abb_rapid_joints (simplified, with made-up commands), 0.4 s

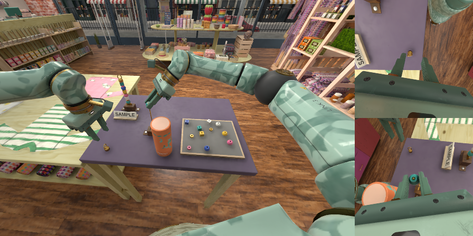R joints 91 24 -86 72 -77 75 -78, 532 6 1165, -9 71 -70, 99 13 1, 24. L joints 111 40 -111 102 -106 93 -90, 460 198 1114, -1 0 -100, -87 49 1, 38. Torso joints 430. Base. Camera 118 -19 1471, 70 -16 -70, -23 -97 0
T_ROB_R: MoveAbsJ [91.3,23.5,-86.3,72.5,-76.8,74.6,-78.0], v10, fine, tool0;
T_ROB_R: g_MoveTo 23.8;
T_ROB_L: MoveAbsJ [110.9,40.5,-111.2,102.1,-106.3,93.5,-89.7], v10, fine, tool0;
T_ROB_L: g_MoveTo 38.0;
Set_torso [429.8];
Set_base [0.0,0.0,0.0];

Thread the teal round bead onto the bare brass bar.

T_ROB_R: MoveAbsJ [84.5,23.0,-87.4,71.1,-77.8,69.7,-80.9], v200, fine, tool0;
T_ROB_R: g_MoveTo 20.0;
Set_base [-0.1,0.1,0.0];
